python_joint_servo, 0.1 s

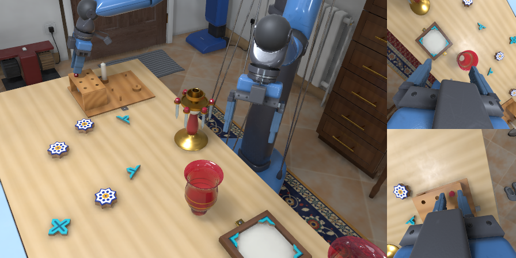R joints 7 26 56 0 -64 0, 648 -290 122, 31 -4 -95, -13 -99 0, 30. L joints 30 13 111 -4 -104 9, 485 464 314, 26 22 -94, 64 -77 0, 94. Torso joints 815. Base. Camera 972 897 843, -46 -61 -64, -83 55 7
right.servo_j([0.130, 0.458, 0.978, -0.003, -1.120, -0.001])
right.gripper.move(0.030)
left.servo_j([0.522, 0.219, 1.945, -0.063, -1.816, 0.151])
left.gripper.move(0.094)
torso.move(0.815)
base.move(0.000, 0.000, 0.000)

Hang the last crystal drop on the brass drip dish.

right.servo_j([0.130, 0.471, 0.912, -0.003, -1.065, -0.001])
